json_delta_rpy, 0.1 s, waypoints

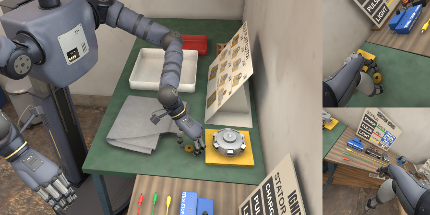R 415 -447 1052, 0 0 -100, 100 0 0, 96, tips 15 -12 123, 21 106 124, 4 106 125, -13 107 122, -28 104 102. L 597 -10 865, 0 -1 -100, -99 11 0, 47, tips 15 -16 125, 24 -77 125, 7 -78 125, -10 -41 65, -21 -39 58. Camera 892 -688 1705, -39 65 -65, 87 49 -4

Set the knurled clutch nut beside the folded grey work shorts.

{"right": {"position": {"x": 0.7, "y": -0.3, "z": -0.5}, "rotation": {"roll": 0.0, "pitch": 0.0, "yaw": -0.2}}, "left": {"position": {"x": 1.4, "y": 0.2, "z": 13.1}, "rotation": {"roll": 0.0, "pitch": 0.3, "yaw": 0.0}, "grip": 0.47, "thumb": {"thumb_x": -0.9, "thumb_y": -0.8, "thumb_z": -0.2}, "index": {"index_x": -0.3, "index_y": -0.3, "index_z": -0.2}, "middle": {"middle_x": -0.9, "middle_y": 0.7, "middle_z": 0.3}, "ring": {"ring_x": 0.0, "ring_y": 0.8, "ring_z": 0.3}, "little": {"little_x": -0.2, "little_y": -0.1, "little_z": 0.9}}}
